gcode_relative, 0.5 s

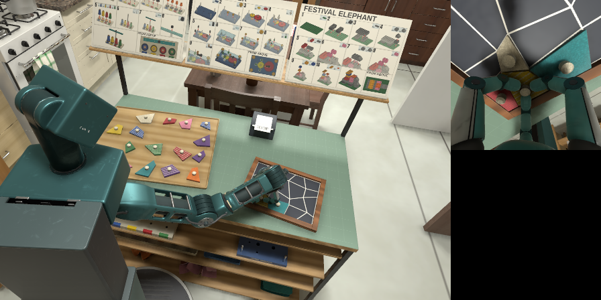R 313 -494 14, 0 0 -100, -100 -4 0, 20, tips 0 -19 135, 14 8 136, -17 10 136. Base. Camera -359 -287 965, 70 -5 -71, 1 -100 8

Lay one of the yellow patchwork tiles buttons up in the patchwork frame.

G91 G1 X5.4 Y6.5 Z22.4 A-0.4 B-0.1 C3.5 S28.0
M100 (thumb) 0.0 -2.3 0.0
M100 (index) 4.4 3.2 -0.3
M100 (middle) -2.1 1.6 -0.3
